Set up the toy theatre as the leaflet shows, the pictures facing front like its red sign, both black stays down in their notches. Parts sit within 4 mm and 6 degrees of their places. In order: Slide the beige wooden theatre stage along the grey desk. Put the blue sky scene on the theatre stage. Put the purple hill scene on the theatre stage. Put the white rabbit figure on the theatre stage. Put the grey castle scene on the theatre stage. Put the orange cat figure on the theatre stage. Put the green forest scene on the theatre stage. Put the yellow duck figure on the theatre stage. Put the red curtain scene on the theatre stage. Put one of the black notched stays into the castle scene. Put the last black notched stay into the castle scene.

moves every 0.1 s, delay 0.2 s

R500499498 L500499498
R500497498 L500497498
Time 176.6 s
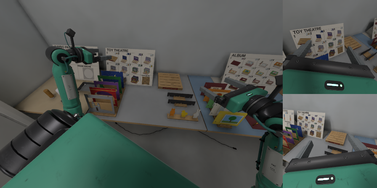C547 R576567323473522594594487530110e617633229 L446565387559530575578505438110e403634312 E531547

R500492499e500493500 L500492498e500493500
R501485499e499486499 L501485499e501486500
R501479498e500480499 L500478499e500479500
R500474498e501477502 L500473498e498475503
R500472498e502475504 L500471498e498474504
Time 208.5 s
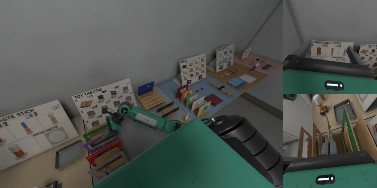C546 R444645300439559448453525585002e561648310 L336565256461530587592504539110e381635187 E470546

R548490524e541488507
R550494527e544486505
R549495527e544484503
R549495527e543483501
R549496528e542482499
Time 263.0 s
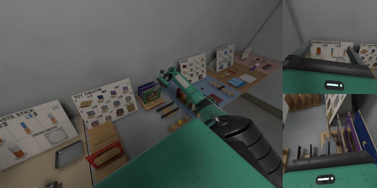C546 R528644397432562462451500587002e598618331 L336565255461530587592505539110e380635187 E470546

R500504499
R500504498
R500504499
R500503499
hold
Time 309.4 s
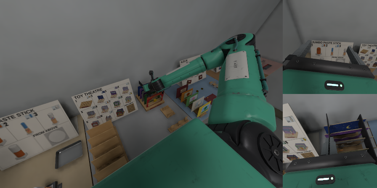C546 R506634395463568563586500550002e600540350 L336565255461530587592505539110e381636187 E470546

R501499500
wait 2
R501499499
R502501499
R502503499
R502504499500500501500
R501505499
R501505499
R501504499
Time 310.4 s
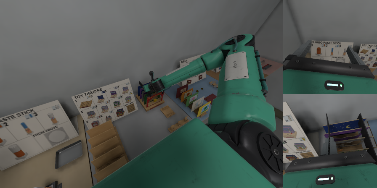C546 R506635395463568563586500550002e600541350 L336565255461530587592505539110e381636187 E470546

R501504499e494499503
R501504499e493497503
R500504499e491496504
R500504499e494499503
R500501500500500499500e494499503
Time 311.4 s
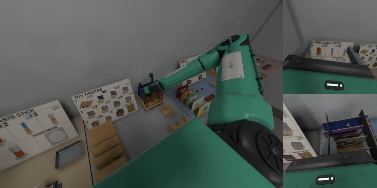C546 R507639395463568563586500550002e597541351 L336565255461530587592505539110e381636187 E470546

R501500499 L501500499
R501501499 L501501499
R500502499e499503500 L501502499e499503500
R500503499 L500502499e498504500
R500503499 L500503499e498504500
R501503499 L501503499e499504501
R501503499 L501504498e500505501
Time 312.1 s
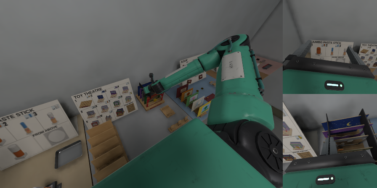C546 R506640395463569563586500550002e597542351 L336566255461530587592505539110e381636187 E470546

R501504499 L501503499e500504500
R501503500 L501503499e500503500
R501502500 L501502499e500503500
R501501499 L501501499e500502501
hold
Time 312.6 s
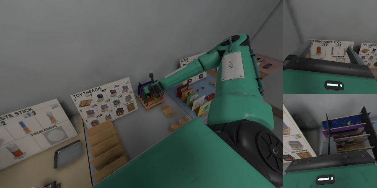C546 R506639395463568563586500550002e598541351 L336565255461530587592505539110e381636187 E470546

hold
hold
hold
R501500499499500500518
hold
hold
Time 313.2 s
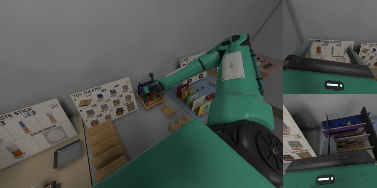C546 R506639395463568563586500550002e598541351 L336565256461530587592505539110e381636187 E470546

hold
R501497499
R503490496
R506481493500500501506
R514473491
R523470489500500500510
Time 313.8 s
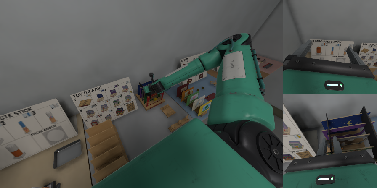C546 R507638395463569562586500550020e599540350 L336565255461530587592505539110e381636187 E470546

R534474490e540493470
R542480492500500500511e546502463
R539486494e545516463
R532490495e541531465
R528492496e541551462
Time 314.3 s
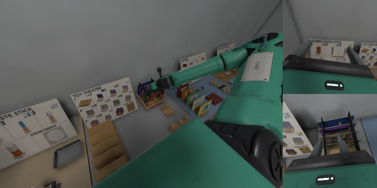C546 R520625391463569563586501551047e617537337 L336565255461530587592504539110e381636187 E470546

R525493496500500500509e539576458
R521493495e529588456
R520494495e516573462
R520494495500500499504e508548470
R519493496e506531475
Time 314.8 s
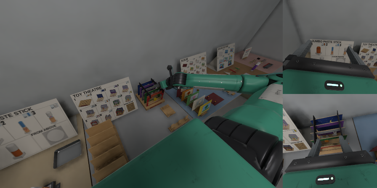C546 R533621389463568563586501550056e638568315 L336565256462530587592505539110e380636187 E470546

R518493497500500500500
R513495498
hold
R501499499
hold
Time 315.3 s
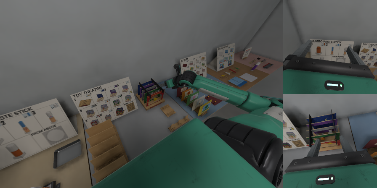C546 R543617388463568563586501551060e641586302 L336565256461530587592505539110e380636187 E470546

hold
hold
R500499499
R499499499
hold
hold
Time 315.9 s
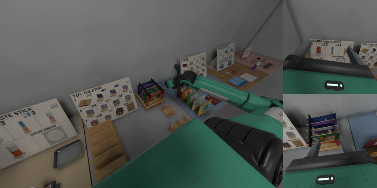C546 R543617388463568563586501550060e641586302 L336565256461530587592505539110e380636187 E470546

hold
hold
hold
hold
hold
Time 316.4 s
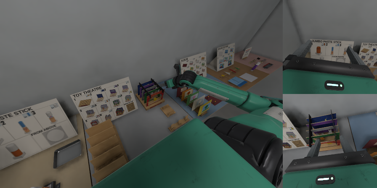C546 R543617388463568563586500550060e641586302 L336565256461530587592505539110e380636187 E470546

hold
hold
hold
hold
hold
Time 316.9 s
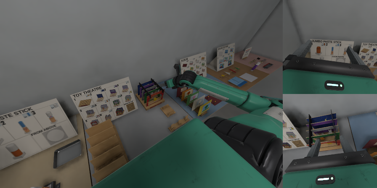C546 R543617388463568563586501550060e641586302 L336565256461530587592505539110e380636187 E470546

done
